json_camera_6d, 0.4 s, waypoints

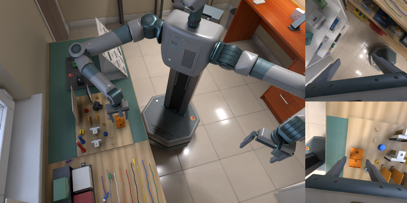R -213 111 1236, -5 54 84, -96 19 -19, 78. L 477 233 878, -5 54 84, -87 -43 22, 128. Base. Camera 1928, 5 -54 -84
{"right": {"position": [-0.213, 0.111, 1.236], "rotation": [0.263, 0.820, -0.508, -0.963, 0.194, -0.186], "gripper": 0.078}, "left": {"position": [0.477, 0.233, 0.878], "rotation": [-0.484, 0.723, -0.493, -0.874, -0.431, 0.225], "gripper": 0.128}, "base": [0.000, 0.000, 0.000]}

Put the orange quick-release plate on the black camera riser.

{"right": {"position": [-0.214, 0.129, 1.262], "rotation": [0.271, 0.816, -0.511, -0.961, 0.201, -0.190], "gripper": 0.078}, "left": {"position": [0.477, 0.233, 0.878], "rotation": [-0.484, 0.723, -0.492, -0.874, -0.431, 0.226], "gripper": 0.128}, "base": [0.000, 0.000, 0.000]}
